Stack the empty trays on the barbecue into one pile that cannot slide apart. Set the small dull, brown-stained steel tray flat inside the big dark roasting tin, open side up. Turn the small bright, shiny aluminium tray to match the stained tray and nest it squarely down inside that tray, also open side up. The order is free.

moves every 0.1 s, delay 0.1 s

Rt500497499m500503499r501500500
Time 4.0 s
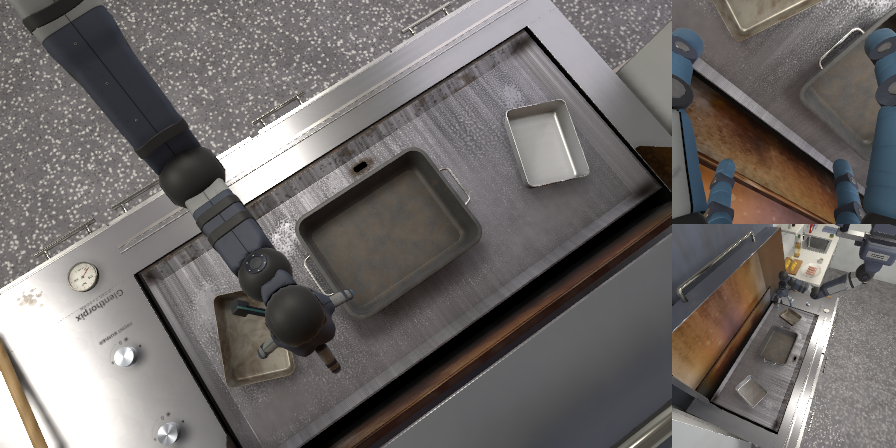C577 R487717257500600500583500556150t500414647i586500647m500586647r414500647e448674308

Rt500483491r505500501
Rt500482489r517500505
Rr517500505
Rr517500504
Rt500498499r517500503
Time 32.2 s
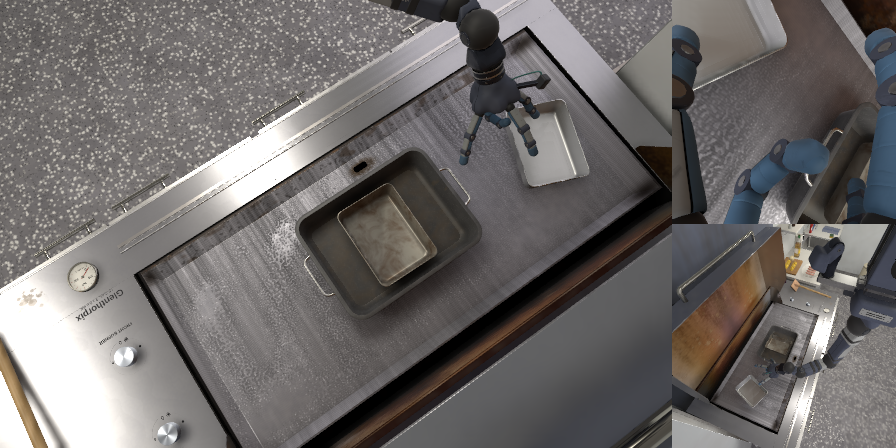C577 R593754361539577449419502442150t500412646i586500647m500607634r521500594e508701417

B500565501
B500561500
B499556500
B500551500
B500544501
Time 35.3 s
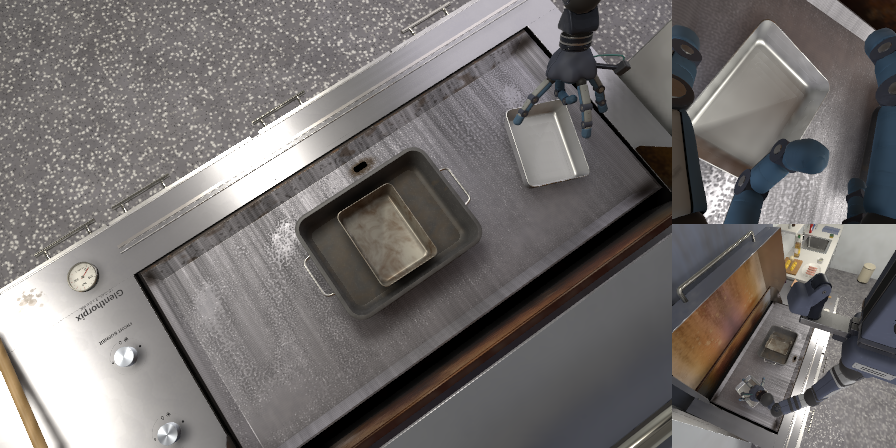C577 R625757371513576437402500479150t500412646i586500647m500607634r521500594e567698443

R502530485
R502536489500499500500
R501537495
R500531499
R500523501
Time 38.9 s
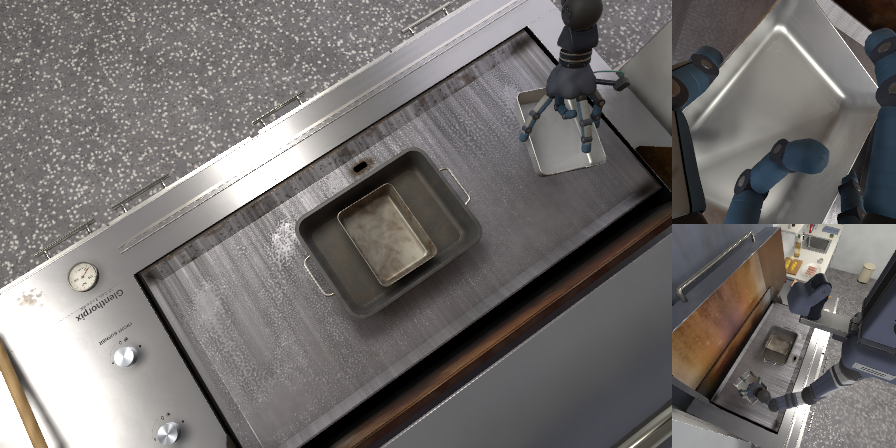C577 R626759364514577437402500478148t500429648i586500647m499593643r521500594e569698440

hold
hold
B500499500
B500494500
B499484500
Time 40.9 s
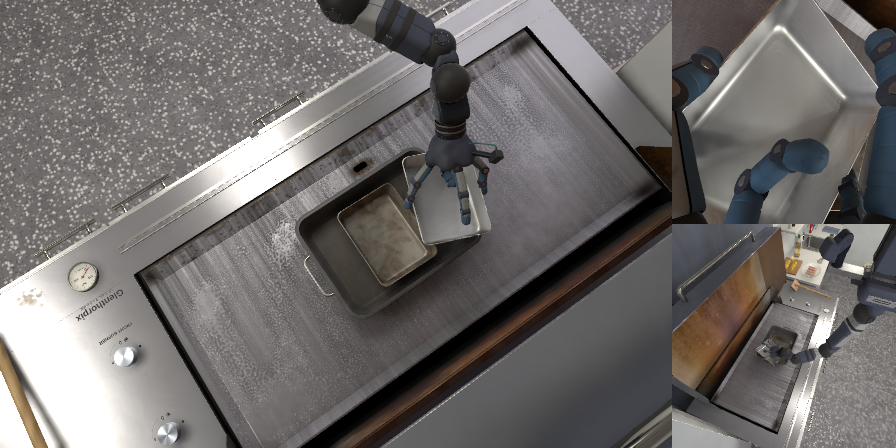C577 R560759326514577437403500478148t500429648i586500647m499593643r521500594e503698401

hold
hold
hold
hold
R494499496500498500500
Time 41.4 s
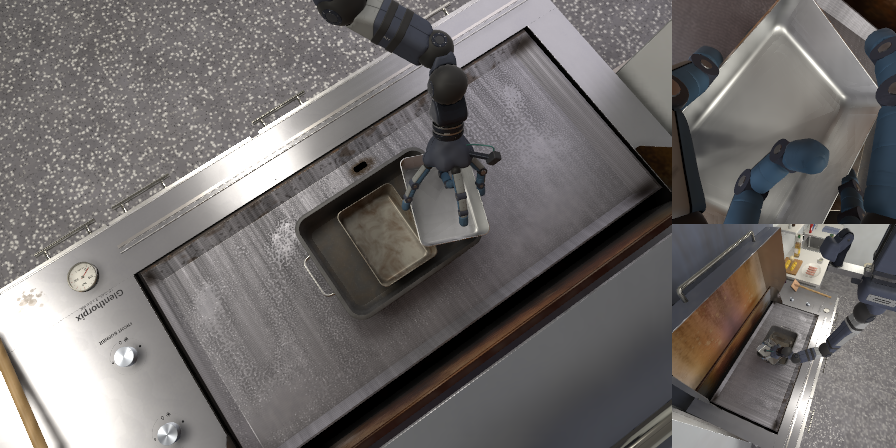C577 R560759325514577437402500478148t500429648i586500647m499593643r521500594e502698400

R487498491501495500500
R477499485502492501500
R471499481503490501500
R464500480503489501500
R461500480503488501500
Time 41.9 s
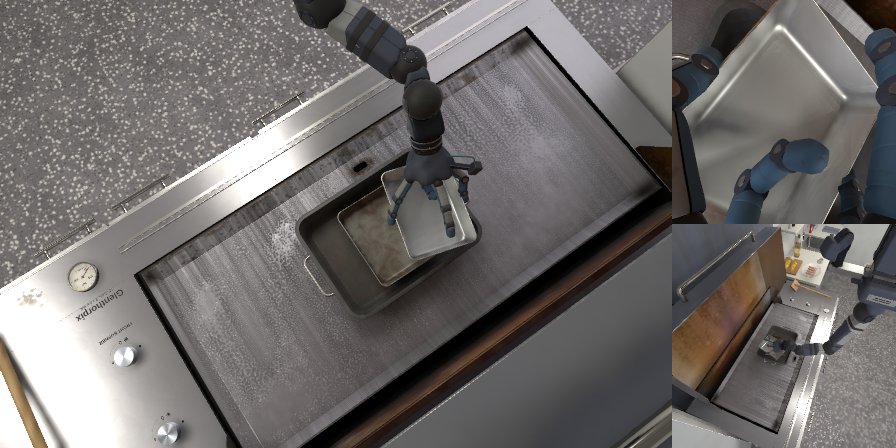C577 R549758318521579442406500466148t500429648i586500647m499593643r521500594e493700400

R462500482503487500500
R465501484502488500500
R473505490502491501500
R482507494501494500500
R491504497
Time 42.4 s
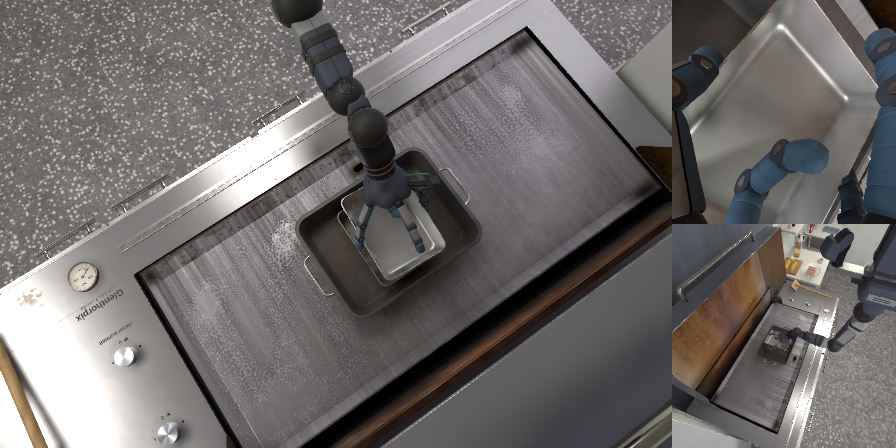C577 R532760311530582451415500448148t500429648i586500647m499593643r521500594e482701401

R497502499500499500500
R501500500
hold
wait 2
R501504500
R502509500500499499500
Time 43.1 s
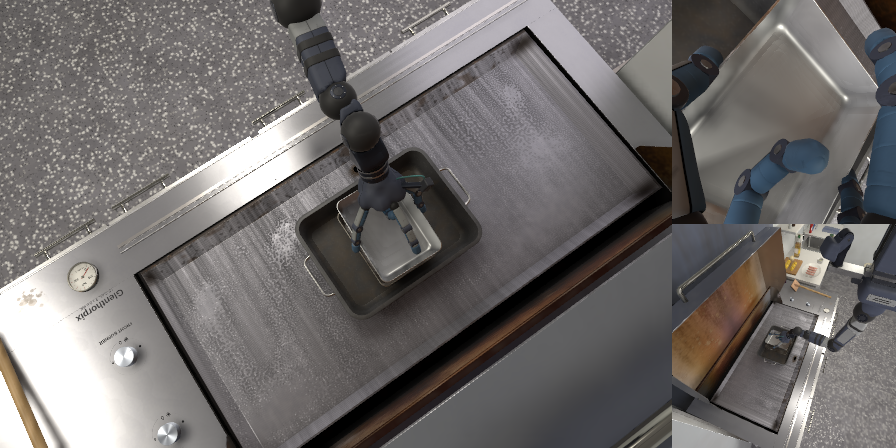C577 R530761310531582451416500446148t500429648i586500647m499593643r521500594e481701400

R502510500
R501510500
R501509500
R501508499
R501508497
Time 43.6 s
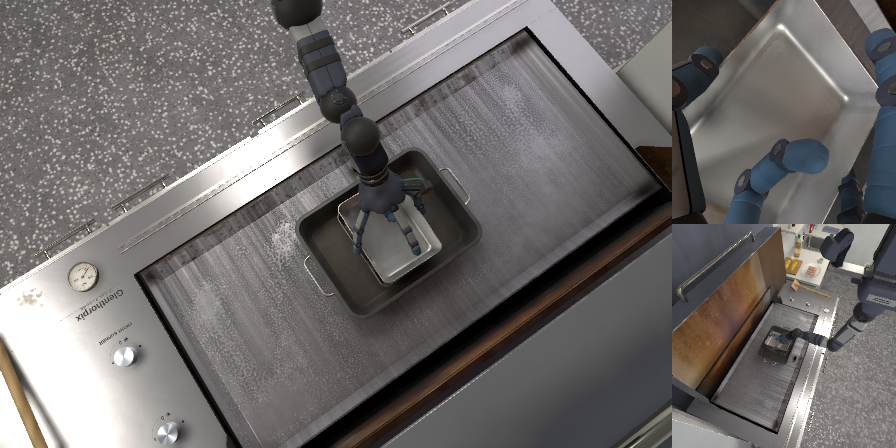C577 R531766310532581452416501446148t500429648i586500647m499593643r521500594e482701399

R502507496
R501507497499500499500
R501508500498500499500
R499509502497500499500
R499509502497500498500
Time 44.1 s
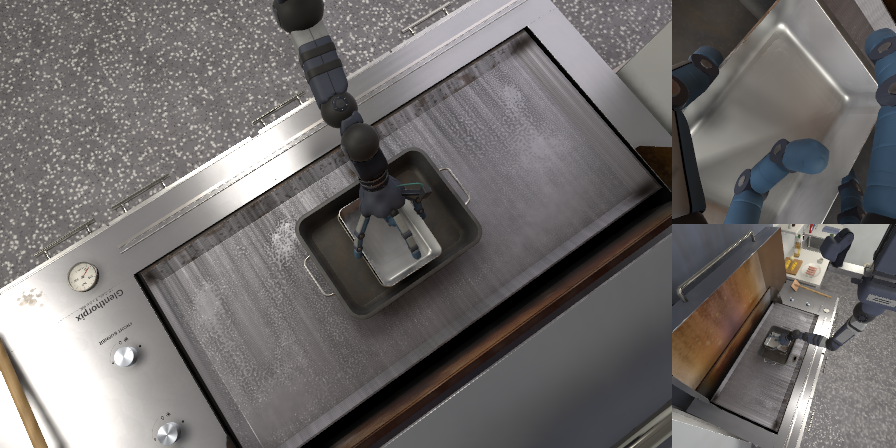C577 R532770309533580451416501446148t500429648i586500647m499593643r521500594e483701398

R498509503497500498500
R498508503497500498500
R499508502498500498500
R499507501
R500505501
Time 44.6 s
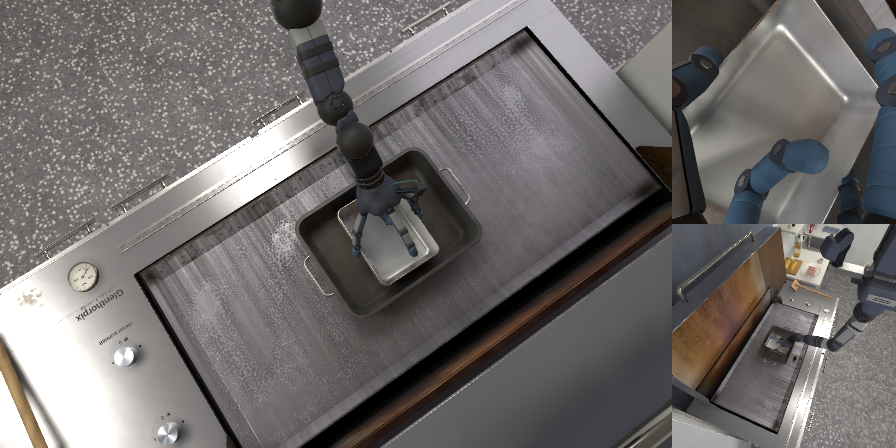C577 R531775310536576447416501446148t500429648i586500647m500593643r521500594e482701399

R500502501
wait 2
Rt500494500m500513492
Rt500499502m500515491
Rt500502503m500515491
Rt500502503m500513491
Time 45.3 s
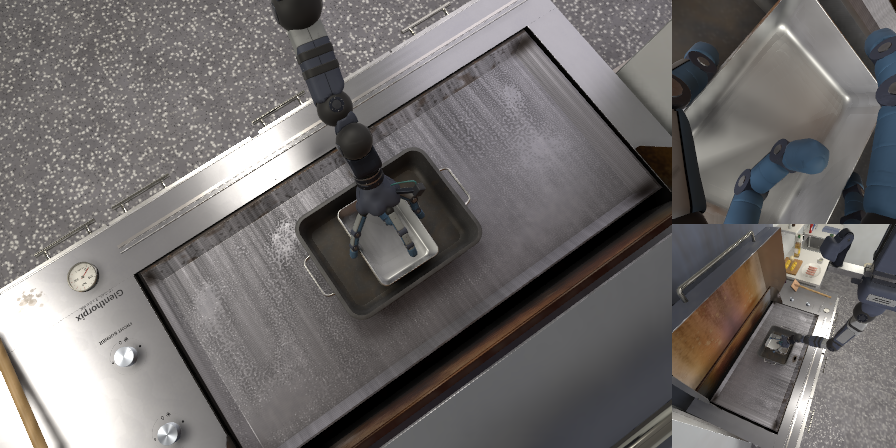C577 R531776311536576446416502446150t500426649i586500647m501604637r521500594e482701399

Rt500499501m500504497
Rt500491498m500499500
Rt500483494
Rt500484495m500497502
hold
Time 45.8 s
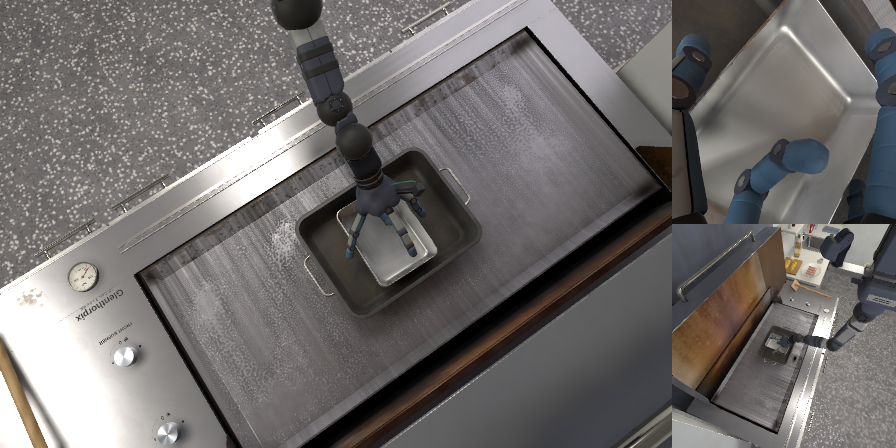C577 R531776311536576446416501446150t500412646i586500647m501608634r521500594e482701399

Rt500494498
Rt500499500
Rt500502501
R500499500t500504501
R500495500
R500488500t500502500
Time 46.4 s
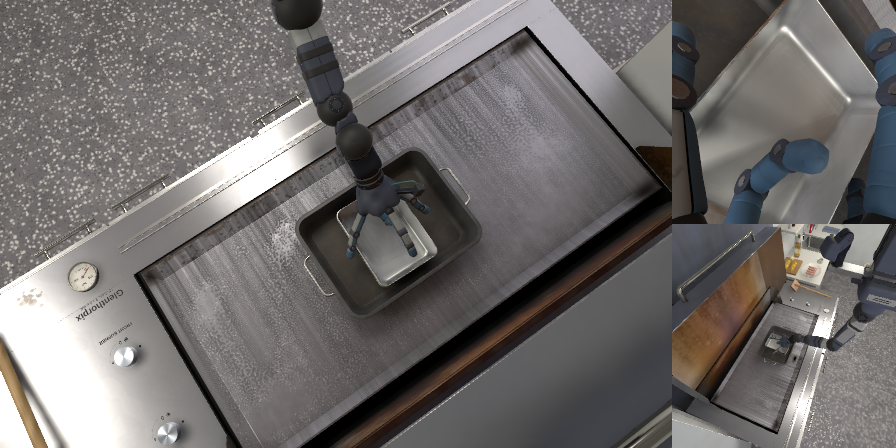C577 R531776310536576446416501446150t500410646i586500647m501607634r521500594e482701399

R498476502
R497465505
R495459508
R493460510
R492468511
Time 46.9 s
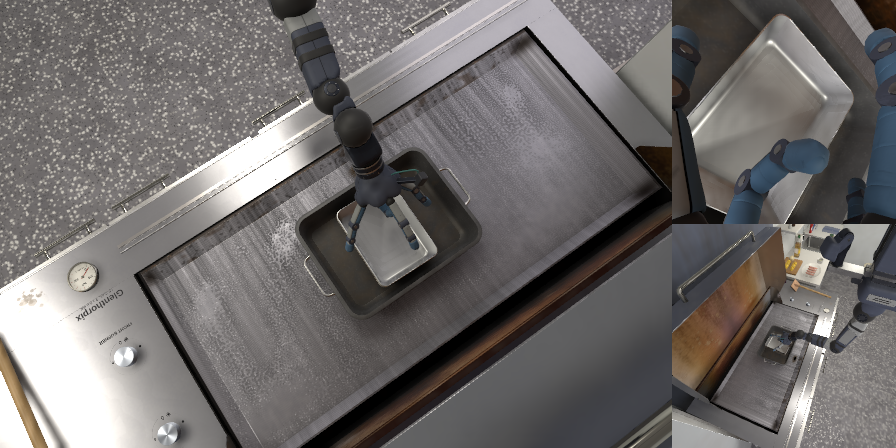C577 R530761313536576446416501446150t500412646i586500647m501607634r521500594e479702406

R494478509
R497488505
hold
hold
hold
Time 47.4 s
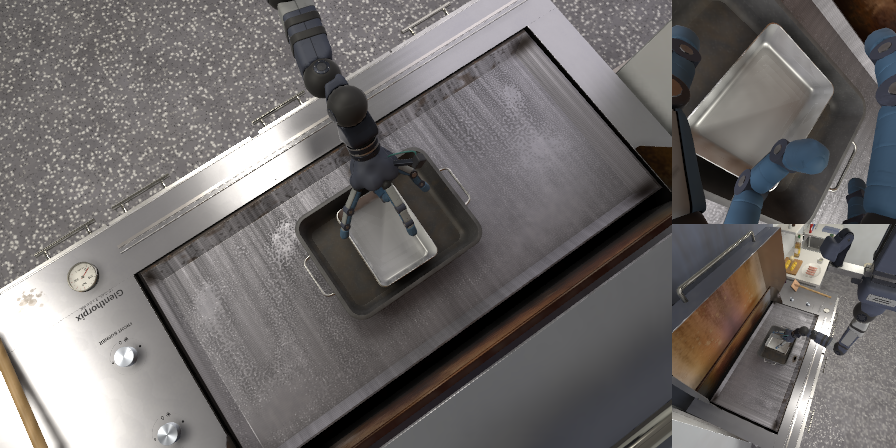C577 R527751316536576446416501446150t500412646i586500647m501607634r521500594e477702410

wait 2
R498493504t500512501i490500500m499468512r469500541
R495484508t500509501i493500500m499472512r408500554
R493476513t500503500i499500499m500480509r406500547
R493471514t500494500i508500500m500500503r418500517
R493474514t500492499m500504501r457500496
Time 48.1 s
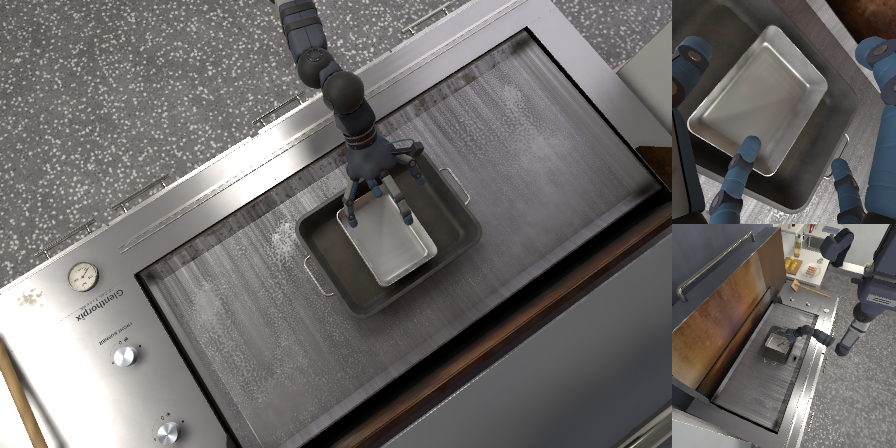C577 R525743321536576446416501446147t500419647i580500647m500582646r443500651e476702413

R494480510i504500500r481500496
R497490505
Rt500501500
hold
hold
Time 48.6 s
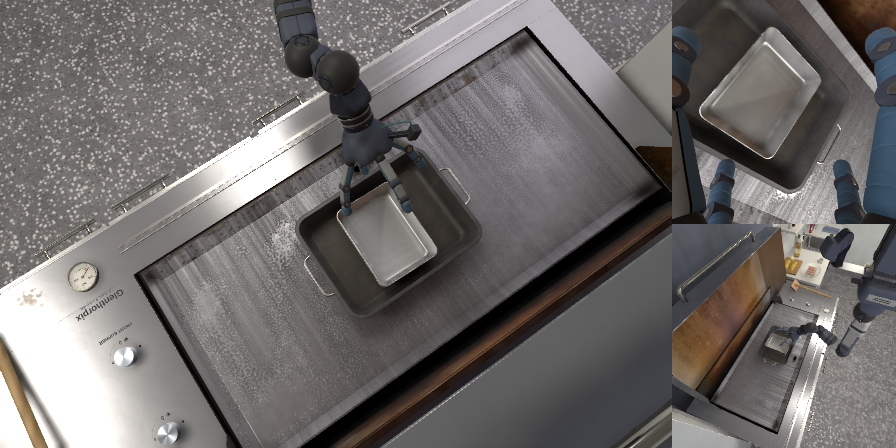C577 R523736324536576446416501446150t500413646i586500647m500586646r415500647e476702415

hold
hold
hold
hold
hold
